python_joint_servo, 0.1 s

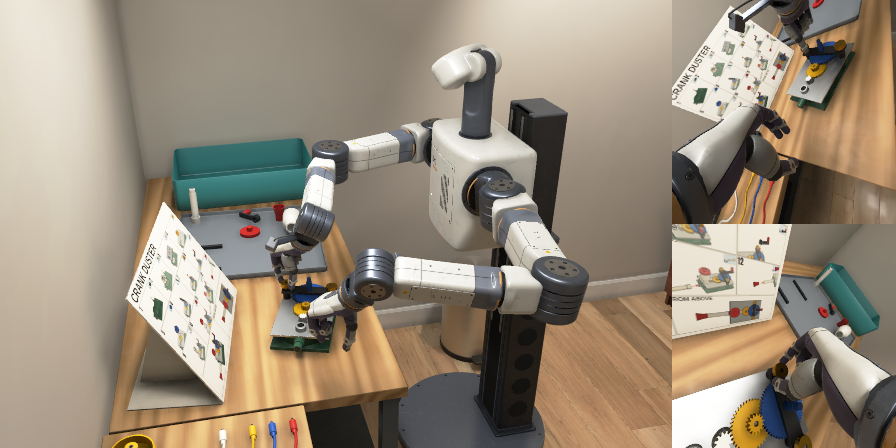R joints 91 -15 -93 61 66 -115 133, 550 105 88, 1 0 -100, 47 -88 1, 13, tips 14 28 124, 15 65 126, 7 45 62, -10 43 56, -22 42 51. L joints 83 85 -76 99 113 -67 -39, 489 411 132, 0 0 -100, -64 77 0, 40, tips 15 -20 124, 23 -75 125, 6 -75 125, -10 -41 65, -22 -39 59. Torso joints 607. Base. Camera 677 1453 926, -16 -88 -45, -98 20 -2
right.servo_j([1.593, -0.267, -1.618, 1.070, 1.155, -2.009, 2.327])
right.gripper.move(0.013)
right.move_thumb(0.014, 0.028, 0.124)
right.move_index(0.015, 0.065, 0.126)
right.move_middle(0.007, 0.045, 0.062)
right.move_ring(-0.010, 0.043, 0.056)
right.move_little(-0.022, 0.042, 0.051)
left.servo_j([1.451, 1.479, -1.324, 1.733, 1.973, -1.175, -0.682])
left.gripper.move(0.040)
left.move_thumb(0.015, -0.020, 0.124)
left.move_index(0.023, -0.075, 0.125)
left.move_middle(0.006, -0.075, 0.125)
left.move_ring(-0.010, -0.041, 0.065)
left.move_little(-0.022, -0.039, 0.059)
torso.move(0.607)
base.move(0.000, 0.000, 0.000)

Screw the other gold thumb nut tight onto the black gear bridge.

right.servo_j([1.595, -0.247, -1.624, 1.115, 1.143, -1.988, 2.294])
right.gripper.move(0.018)
right.move_thumb(0.014, 0.024, 0.124)
right.move_index(0.015, 0.068, 0.125)
right.move_middle(0.007, 0.045, 0.063)
right.move_ring(-0.010, 0.042, 0.056)
left.move_thumb(0.015, -0.019, 0.124)
left.move_little(-0.021, -0.039, 0.059)
